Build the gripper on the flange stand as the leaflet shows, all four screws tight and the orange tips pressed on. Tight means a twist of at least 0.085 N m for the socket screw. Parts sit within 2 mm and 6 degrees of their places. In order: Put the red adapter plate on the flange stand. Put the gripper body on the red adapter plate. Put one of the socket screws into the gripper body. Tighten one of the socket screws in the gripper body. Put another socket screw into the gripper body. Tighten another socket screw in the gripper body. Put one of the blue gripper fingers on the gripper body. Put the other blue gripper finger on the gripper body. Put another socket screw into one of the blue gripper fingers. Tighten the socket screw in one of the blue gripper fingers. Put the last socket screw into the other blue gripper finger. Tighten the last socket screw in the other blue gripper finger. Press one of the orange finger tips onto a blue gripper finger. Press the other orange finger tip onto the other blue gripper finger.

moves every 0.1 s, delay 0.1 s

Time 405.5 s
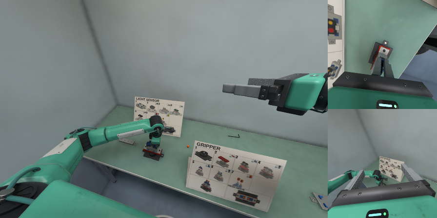C540 R547531316448531580585510551110e637582275 L486662353499600502482501402009e398609324 E515540

L498498496500554501500
L498498498500534500500
L499498499500513500500
hold
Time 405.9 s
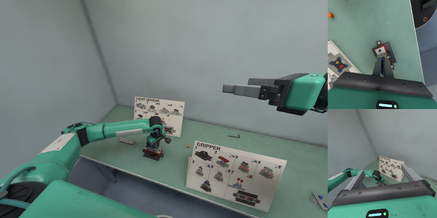C540 R547531316448531580585510551110e637582275 L486662351500600502422501437009e396603327 E515540

hold
L501498500500477500515e504510497
L502498501500453500505
L502498501500443500500
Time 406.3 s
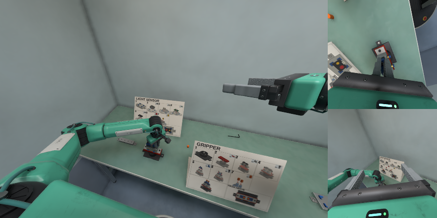C540 R547530316448531580585510551110e637582275 L486661352500600501428501430010e396604326 E515540

L501499502501442500500
L500500502501442499500
L499500502501446499500
L499500500500466500500
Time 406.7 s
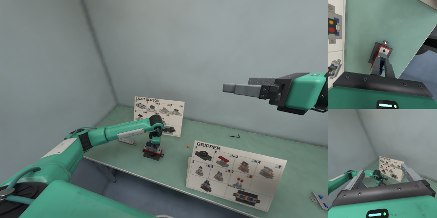C540 R547530316448531580585510551110e637581275 L486661353500600501504501400014e398610323 E515540

L500499499500487500500
hold
hold
L500499498500523501486
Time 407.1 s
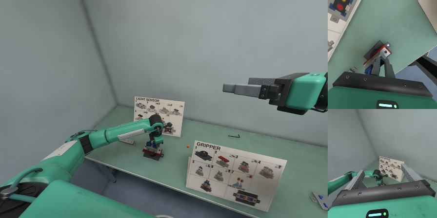C540 R547530316448531580585510551110e637581275 L486661353500600501534501406014e399613322 E515540

L500499497500547501500
L499499496500558500500
L498499496500558500500
L497499496500557500500
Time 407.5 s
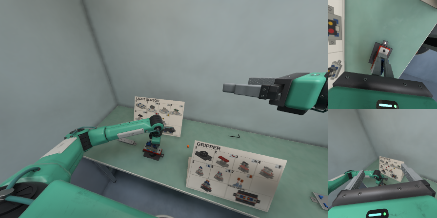C540 R547530316448531580585510551110e637581275 L487661352500600501481501402009e398608325 E515540

L497499497499553501500
L498499498500534501500
L499499499500513500500
hold
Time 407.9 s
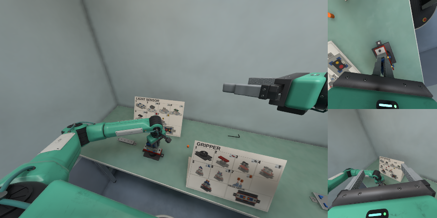C540 R547530316448531580585510551110e637581275 L486661351500600502422501437009e396602327 E515540

L499499499500500500500
L499499500500496500515
L500499501500477500505e504509496
L501499502500456500500
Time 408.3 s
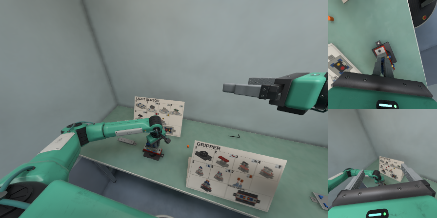C540 R547530316448531580585510551110e637581275 L486661351500600501422501438010e396602327 E515540

L501500501501445500500
L501500502501442500500
L501499502500442499500
L500499502501446499500
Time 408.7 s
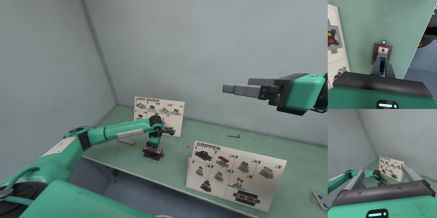C540 R547531316448531580585510551110e637582275 L486661353500600501483501402014e398609324 E515540

L499499500501466500500
L499499499500487500500
L500499500500498500500
hold
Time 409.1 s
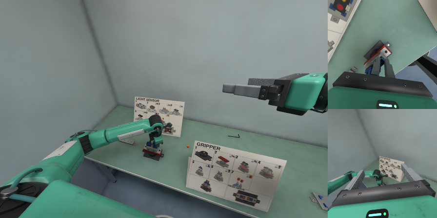C540 R547531316448531580585510551110e637582275 L486661353500600501534501406014e399613322 E515540

L500499499500504500486
L500499498500524500500
L500499497500545501500
L499499496500555501500
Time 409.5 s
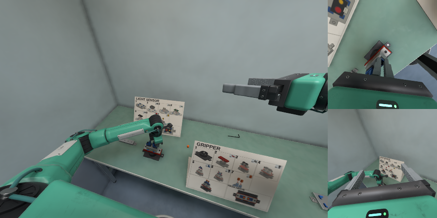C540 R547531316448531580585510551110e637582275 L486661353500600501521501402009e398612323 E515540

L498499496500558500500
L498499496500558500500
L497499497500554501500e498489506
L498499498500534501500
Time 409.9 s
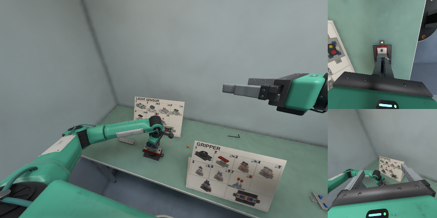C540 R547531316448531580585510551110e637582275 L486662352500600502443501418009e397605326 E515540

L498499499500513500500
hold
hold
L501499500500477500514
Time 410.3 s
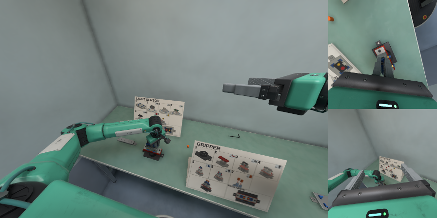C540 R547530316448531580585510551110e637582275 L486661351500600502420501439009e396603327 E515540

L502499502500453500505
L502499503500443500500
L501499502501442500500
L500499501501442500500
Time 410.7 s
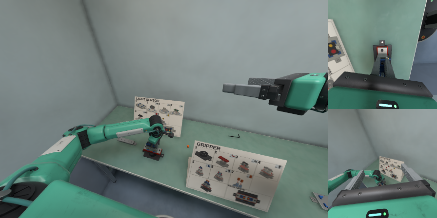C540 R547530316448531580585510551110e637582275 L486661353500600501462501407014e397607325 E515540

L500499502501446500500
L499500501500465499500
hold
L499499499
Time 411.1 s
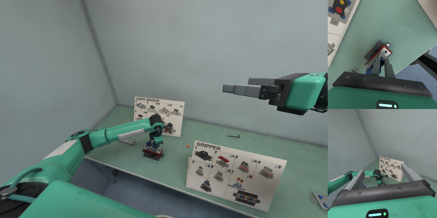C540 R547530316448531580585510551110e637582275 L486661354500600501532501405014e399612322 E515540

hold
L500499499500504501486
L501499498500523501500
L500499497500544500500
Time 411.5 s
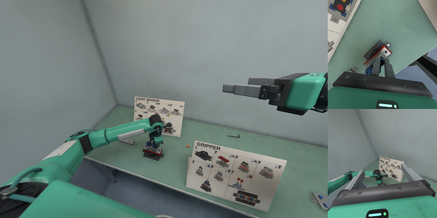C540 R547530316448531580585510551110e637582275 L486661353500600501532501405009e399612322 E515540

L500499496500556500500
L499499496500558500500
L498499496500558500500
L497499497500554500500e497489505
